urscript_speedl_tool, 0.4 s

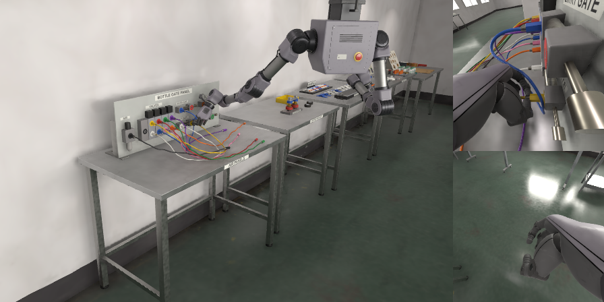R 916 547 2318, -2 85 53, 81 33 -48, 12, tips 15 28 108, 23 65 109, 5 43 74, -11 40 66, -27 38 60. L -176 683 2209, -39 90 18, 29 -7 96, 0, tips 13 -39 107, 22 -55 111, 5 -45 62, -12 -43 56, -28 -40 51. Base. Camera 764, 1 36 93, 100 -2 0

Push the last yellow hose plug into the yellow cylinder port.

speedl(in_tool([0.000, 0.000, 0.000, 0.00, 0.00, 0.00]), a=5) # right
rq_move(225) # right
set_thumb([0.000, 0.000, 0.000]) # right
set_index([0.000, 0.000, 0.000]) # right
set_middle([0.000, 0.000, 0.000]) # right
set_ring([0.000, 0.000, 0.000]) # right
set_little([0.000, 0.000, 0.000]) # right
speedl(in_tool([-0.026, -0.017, 0.000, 0.00, 0.00, 0.00]), a=5) # left
rq_move(255) # left
set_thumb([0.000, 0.000, 0.000]) # left
set_index([0.000, 0.000, 0.000]) # left
set_middle([0.000, 0.000, 0.000]) # left
set_ring([0.000, 0.000, 0.000]) # left
set_little([0.000, 0.000, 0.000]) # left
set_base([0.000, 0.000, 0.000])
